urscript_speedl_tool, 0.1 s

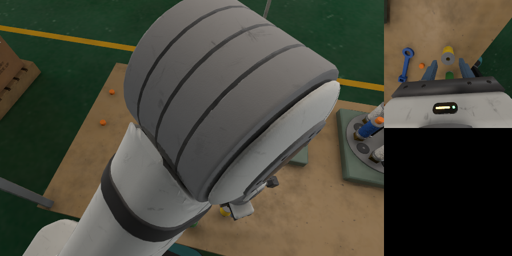R 107 693 154, 0 100 1, 32 1 -95, 54. Base. Camera 1605, -1 86 51, 100 1 0

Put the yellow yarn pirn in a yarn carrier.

speedl(in_tool([0.000, 0.000, 0.000, 0.00, 0.00, 0.00]), a=5)
rq_move(130)
set_base([0.000, 0.000, 0.00])
